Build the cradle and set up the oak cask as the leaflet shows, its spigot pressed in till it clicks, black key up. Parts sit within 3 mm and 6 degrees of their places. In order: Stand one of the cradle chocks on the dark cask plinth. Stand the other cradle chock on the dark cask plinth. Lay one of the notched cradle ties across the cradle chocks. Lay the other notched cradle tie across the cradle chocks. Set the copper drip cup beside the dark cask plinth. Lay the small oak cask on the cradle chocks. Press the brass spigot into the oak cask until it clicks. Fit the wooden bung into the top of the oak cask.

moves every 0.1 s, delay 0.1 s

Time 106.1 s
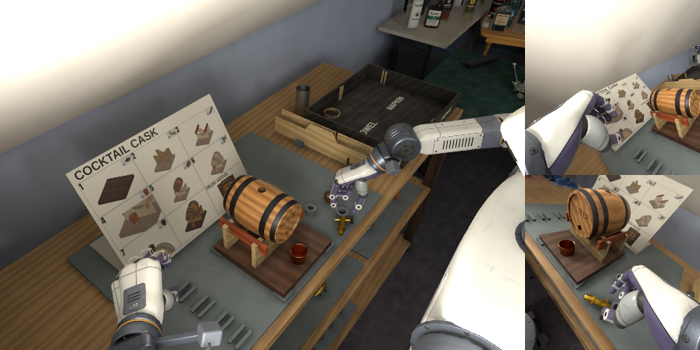C542 R553693438494596474404501527017t515525624i516569625m506543574r490540566l478540559e662634443 L461646353510576564535557426028t515475624i521431625m504432625r487431622l472429609e498683260

R497516494
R497521493499499500500
R498520494
R499517495
R499512496
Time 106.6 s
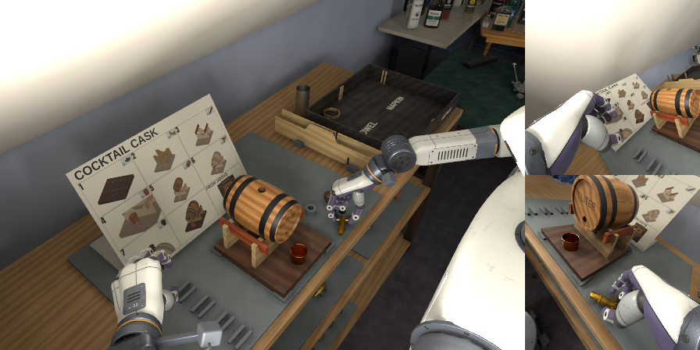C542 R552702435494596473403501525017t515525624i516569625m506543574r490540566l478540559e660641442 L461646353510576564535557426028t515475624i521431625m504432625r487431622l472429609e498683260

R500507498
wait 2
Ri499501500
hold
Rt500504500i499496500
Ri500496500
Ri500495500
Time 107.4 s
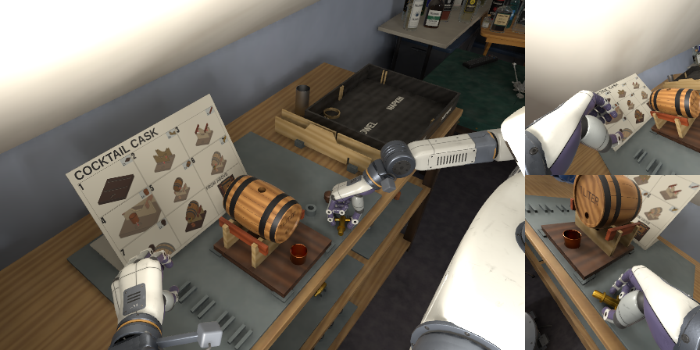C542 R552703434493596473403500525015t515526624i515568626m506543574r490540566l478540559e660642442 L461646353510576564535557426028t515475624i521431625m504432625r487431622l472429609e499683260

Rt500503501i500494500
Rt500503501i501494500
Rt500504500i501492499
Rt500500499i501491499
Ri501493500
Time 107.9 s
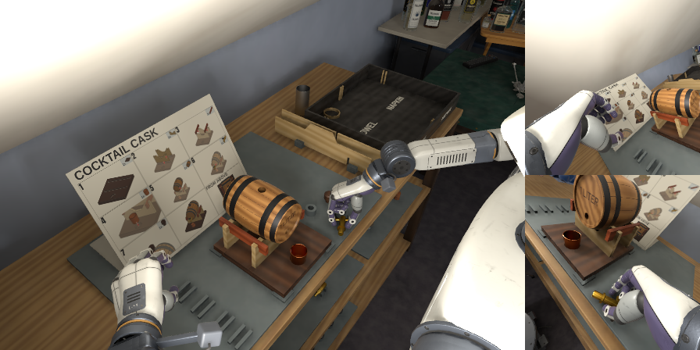C542 R552703434493596473403500525007t515531625i516561626m506543574r490540566l478540559e660642442 L461646353510576564535557426028t515475624i521431625m504432625r487431622l472429609e498683260

Rt499500500i500499500
Rt501513497i502489496m500500499r500500499l501500499
Rt503525492i504479490m500500497r500500497l500500498
Rt504533486i506472485l501500497
Rm500500497r500500497
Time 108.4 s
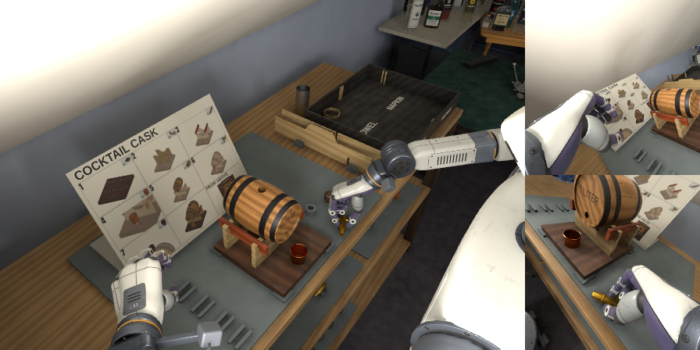C542 R552703434494596473403501525004t515531624i516556625m506544572r490540564l479540558e660642442 L461646353510576564535557426028t515475624i521431625m504432625r487431622l472429609e498683260

Rt504532486m500500497r500500497l501501498
Rm500500497l500500498
Rm500500497r500500497l500500498
hold
R499500500m500500497r500501497l500501498 L500501501500500499500t500506500i500494500m500493500r500494500l501494500
R499492500 L505506507499498496500t500518500i500482500m500483501r500487500l500483500
R498484499499501500500 L512512514498496492500t500529500i500471500m500475501r500477501l500475496
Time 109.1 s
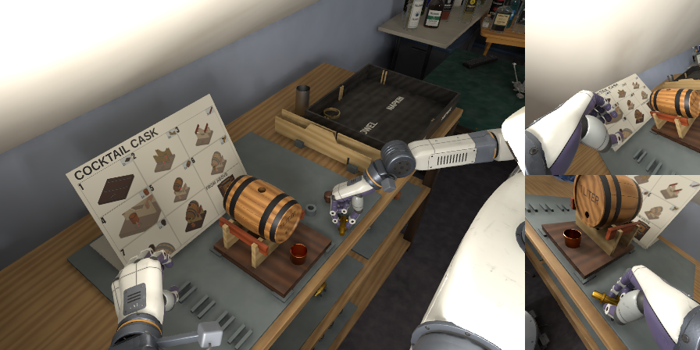C542 R552703434494596473403501525003t515532624i516556625m506544567r490541559l478540553e660641442 L461647353511576564536557426035t515478625i521428625m504428625r487427622l472425610e499683260

R497480497496504499500t503524491i504479490m500500497r500501498l500501498 L518517521497495488500t500527499i500472499m500471500r500474500l500477494e509510513
R496482495493508497500t502516495i503486495 L522520525497493485500t500520498i500483499m500478499r500479499l500484494e511513517
R494488493490512496500 L526524529497492483500t500511498r500488499l500491496e515516521
R493493492488514496500t502519494i502483493m500501499r499501499e493508502 L528526531497491483500i500497499r500493499e519517523
R493496491487514495500t503522492i502479491e492509501 L529527533497491483500e524519526
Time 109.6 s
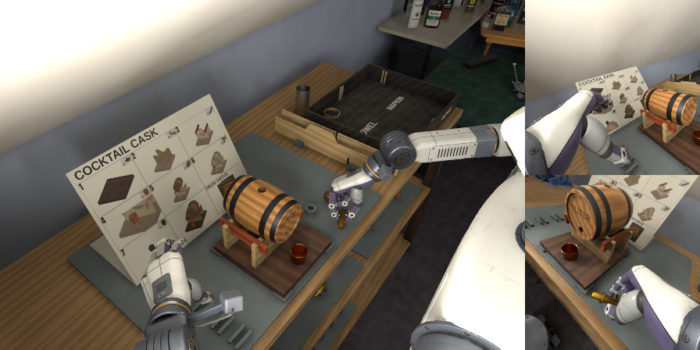C542 R550695431494593463408508537003t515533624i518558625m506544563r490542556l478542551e658642443 L472657365523575562557541429096t515511623i521396625m504395625r487396622l472397603e506690269

R493497491487514495500t504525490i504476488r500501499e492510501 L530529534498490484500
R493497491487514495500t505528488i504473486 L532530535499490484500i500499500r500499500
R493497492487514495500t506530487i502471484 L532530534500490485500
R493497491487514495500i505471485 L530528532501491486500e530510513
R493497491487514495500 L527526529501492489500e515503500
